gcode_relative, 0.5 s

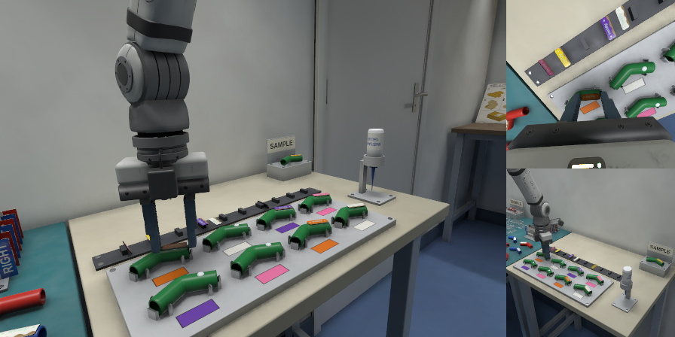R 487 210 45, 0 0 -100, -20 -98 0, 39. Camera 113 238 235, 89 -37 -25, -39 -92 -4

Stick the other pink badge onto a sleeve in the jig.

G91 G1 X2.0 Y1.2 Z6.3 A1.5 B0.1 C3.2 S40.7
